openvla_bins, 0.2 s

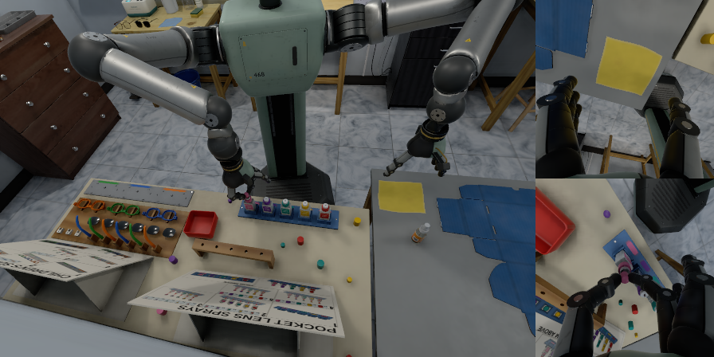R -70 45 827, 16 56 81, 69 -65 32, 7, tips 0 -13 144, 23 84 142, 0 12 146, -23 80 144. L 441 -27 795, 12 59 80, -99 11 7, 126, tips 0 76 145, 23 -74 147, 0 -74 147, -23 -74 147. Base. Camera 1557, -12 -60 -79

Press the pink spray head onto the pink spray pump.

128 127 129 128 128 128 0 128 128 128 128 126 128 128 128 128 128 126 129 128 128 128 128 128 128 255 128 128 128 128 128 128 128 128 128 128 128 128 128 128 128
